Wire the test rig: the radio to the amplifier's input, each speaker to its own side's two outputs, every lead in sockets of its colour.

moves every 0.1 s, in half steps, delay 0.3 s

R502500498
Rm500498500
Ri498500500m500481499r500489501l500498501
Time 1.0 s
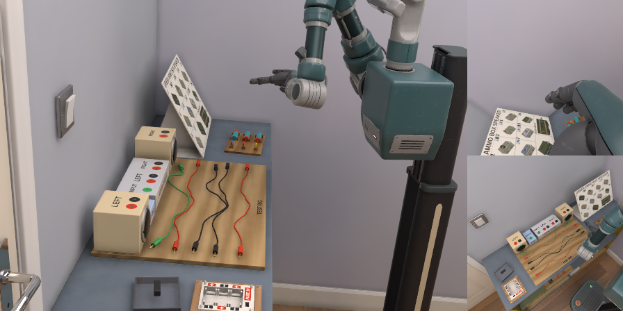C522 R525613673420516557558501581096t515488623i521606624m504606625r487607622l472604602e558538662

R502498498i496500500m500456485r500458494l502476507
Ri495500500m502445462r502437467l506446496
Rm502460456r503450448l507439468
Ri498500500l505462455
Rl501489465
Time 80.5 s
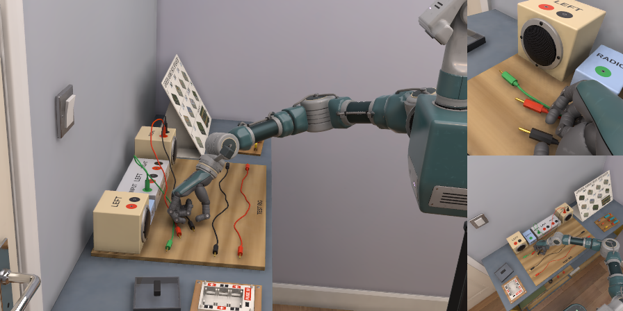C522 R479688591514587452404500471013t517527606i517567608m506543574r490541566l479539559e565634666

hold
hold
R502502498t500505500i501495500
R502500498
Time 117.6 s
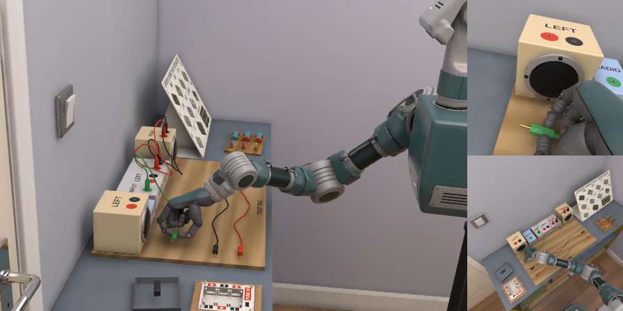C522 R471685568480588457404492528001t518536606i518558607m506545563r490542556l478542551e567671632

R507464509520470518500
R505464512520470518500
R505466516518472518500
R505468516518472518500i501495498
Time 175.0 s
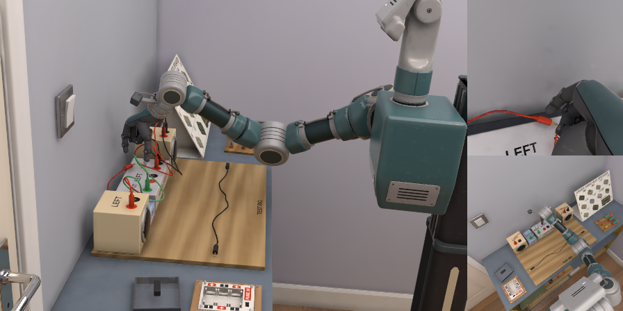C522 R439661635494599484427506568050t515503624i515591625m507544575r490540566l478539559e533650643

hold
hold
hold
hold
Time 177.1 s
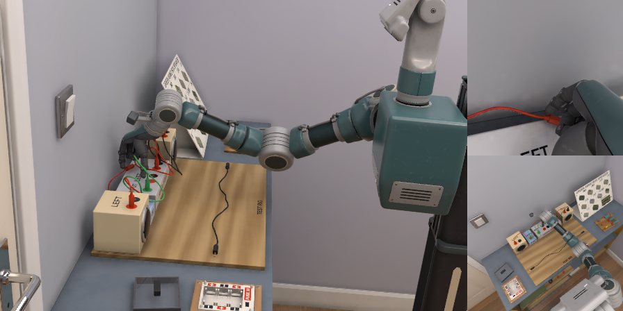C522 R437674638494599484427507568050t515503624i515591625m507544575r490540566l478539559e535654642

R530500493
R525500492
R518500494i501500500l500499500
R510498497l500499499
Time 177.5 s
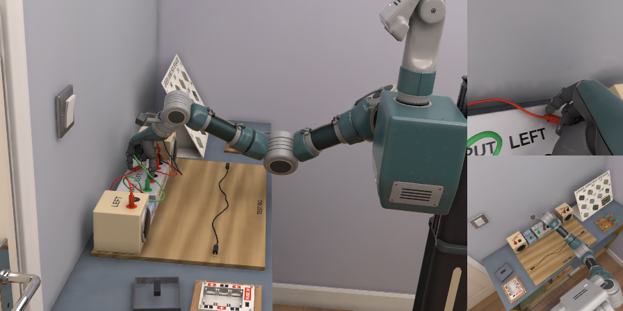C522 R442674637494599484427506568050t515503624i515591625m507544575r490540566l479539560e539658644

hold
hold
R502500498
Rl500501500
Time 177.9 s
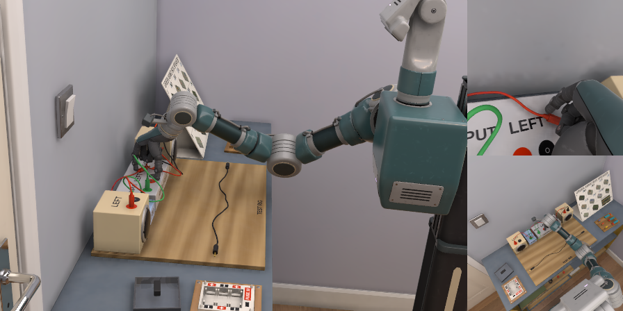C522 R446674636494599484427507568050t515503624i515591625m507544575r490540566l479539560e541660645

Ri499500500
hold
R504500496
hold
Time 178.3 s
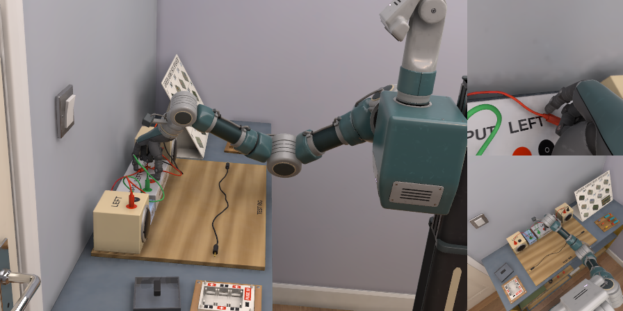C522 R446674636494599484427507568050t515503624i516591625m507544575r490540566l479538559e541660645

hold
hold
R502500500502498498500t500502498
R502502500508498495500t500505499i500496500m500500499r500500499
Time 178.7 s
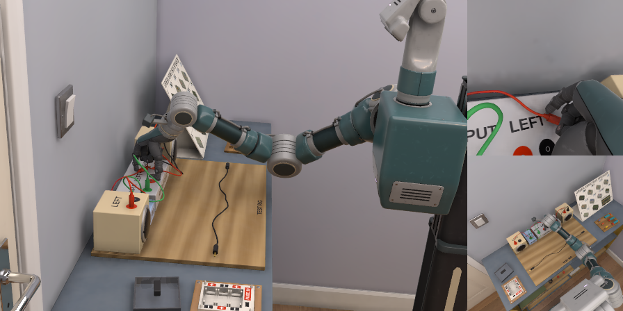C522 R446674636494599484427507568050t515503624i515591625m507544575r490540566l479539559e541660645

R500504504513496493500t500508501i501492501m500499498r500500498l500500499
R497504506517492490500t500508501i501490501m500500497r500500497l500500497
R497506510523490486500t501510500i501488500m500500497r500500497l501500497
R497510514527490484500t500504500i500494500m500500497r500500497
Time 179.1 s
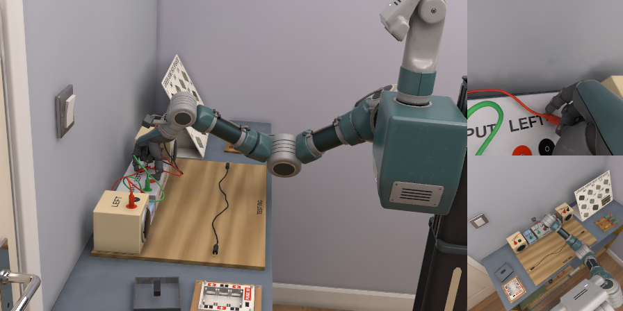C522 R446675636497599488427506568046t515506623i515590625m507544574r490540566l479539559e540659645

R497514514528490481500t500504500i500494500m500500497r500500497l501501498
R499516512530488479500t500499500i499500500m500500497r500500497l500500498
R501520512530488477500t500503499i499498500m500500497r500500497l500500498
R501522512530488479500m500500497r500500497l500500498
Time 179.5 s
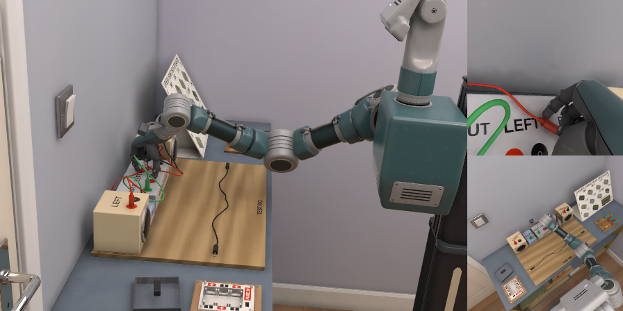C522 R445675639504600502423502563032t516515624i516580626m507544571r490540563l479539556e538656644

R501524512530488481500m500500497l500501498
R501524512530488481500m500500497r500501498l500501498
R501522512530490481500m500500497r500501498
R501522514528490481500m500501498l500501499
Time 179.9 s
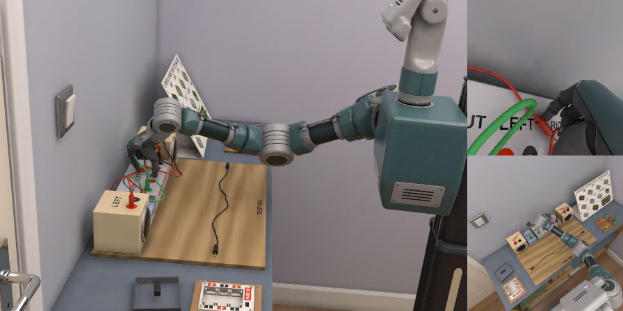C522 R444675641516596523417500556032t516514623i515577625m507544567r490540559l479540554e533651642

R502520518527490484500r499501499
R504520520525490488500l500501499
R504518522521492490500r500501499
R504518524516494495500r500502499
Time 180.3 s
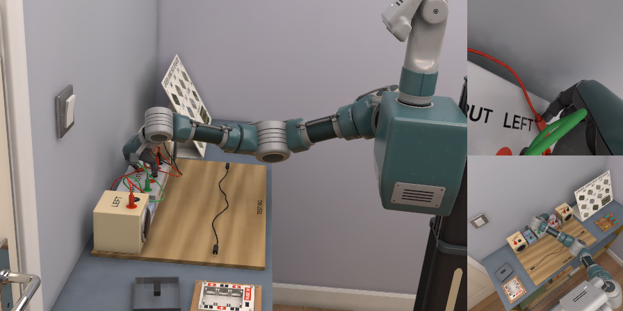C522 R443676641525587542413501550033t517512623i515575626m507544563r490541557l478541552e530647638

R502518526510496497500
hold
hold
R506518526t495511500
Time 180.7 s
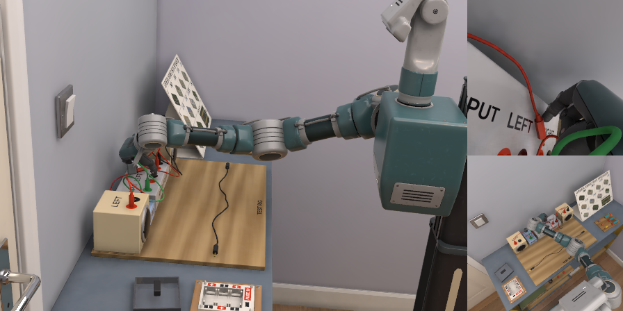C522 R443675642529579553411502545037t521509623i515576626m507545563r490542556l478542551e528645636

hold
hold
hold
hold
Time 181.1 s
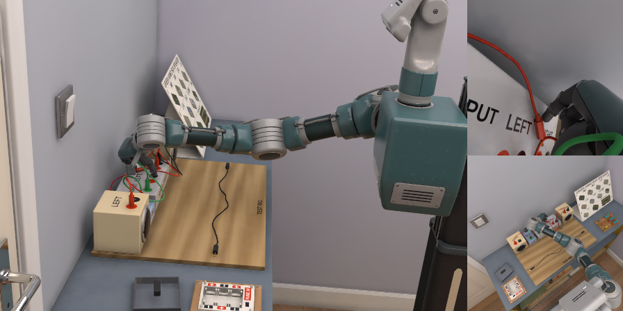C522 R442675642530579554411503546039t521506624i515576626m507545563r490543556l478542551e527645635

hold
R510508523e510506521
R510496523e510500525
R508484519
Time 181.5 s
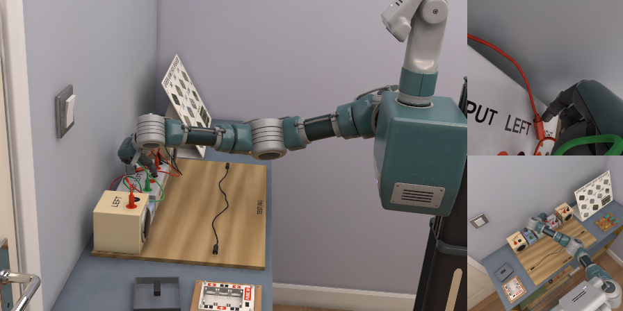C522 R442675642530579554411503546039t522506624i515576626m507545563r490543556l478542551e527645635

R504474500
R501476492
R501484492t499487500i500512497m500499511r500497510l501497509
R502490496t499490494i500506487
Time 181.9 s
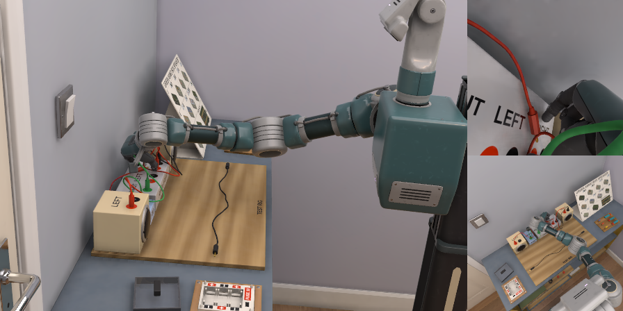C522 R443675647530578555411502546028t516517624i515576626m507545563r490543556l478542551e529644639

Rt500499486i501499483
R502498498t501506484i501493486
R502502498t501508489i501491494r500500501
R502504498t501511495i501490499
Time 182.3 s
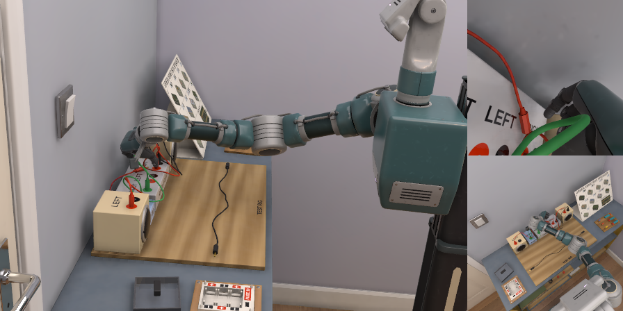C522 R443671646529578556411501545038t516510623i515582621m507543571r490540563l479539557e528643639

Rt500510498i500495500
Rt500503499i500495500
hold
Rt500499500i500498500
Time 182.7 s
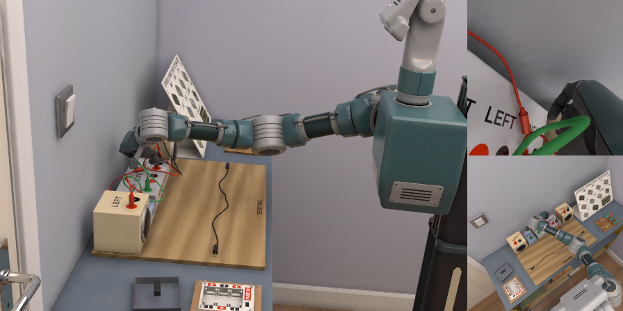C522 R443672646529578555411501545023t517519607i517571608m507544574r490540566l479539560e528643639

Rt500503500
hold
R502500498500502500500t500500499i500499499
R500502498500506500500t501502499i501496498m500500499r500500498l500500499
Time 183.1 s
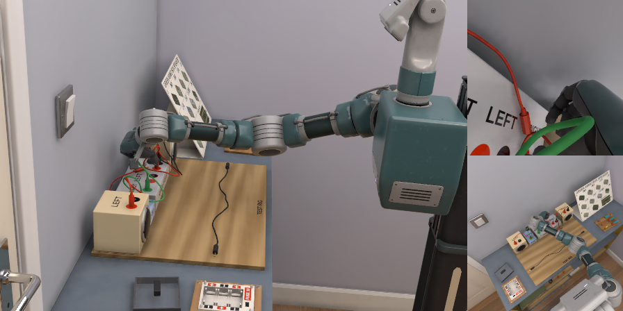C522 R443672646529578556411501545017t517523606i517567608m507544574r490540566l479539560e528644639

R496506498500512500500t501500500i500499500m499500500r501500500l500501500
R492510497498516502500t500503500i500498500m500500499r500500499l500500499
R492516497498516502500t500501501i500502501m500500501r500500501l500500501
R494516499500514502500
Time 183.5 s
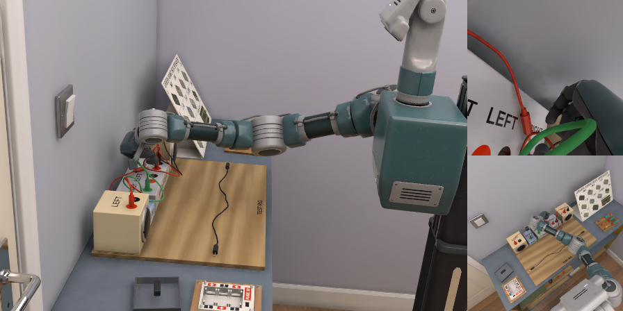C522 R443672646530578555411502546014t517525606i518565607m507544574r490540566l479539559e527643638

R498518498500510502500
R500518498
R502518498500500500500
R502512500
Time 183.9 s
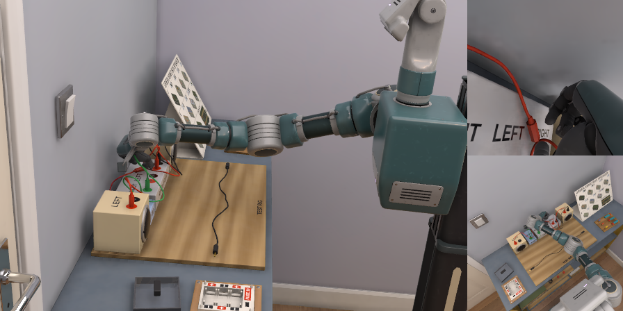C522 R441676645536579550417501556012t517527607i518566608m506544574r490540566l478539560e524641631

R502506500
hold
Ri499501500
hold
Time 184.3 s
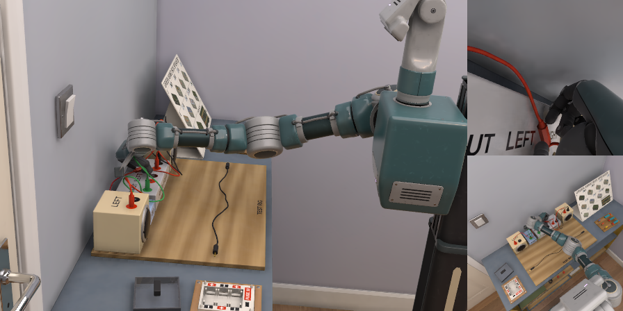C522 R441679645536579550418501557013t517527607i518566608m506544574r490540566l478539560e524642630

Rt500501500i499500500
R504500498502500504500t501505500i501495500
R504500496505500508500
R504500496505500508500i501495500
R504500496504500504500i500495500
Ri500495500
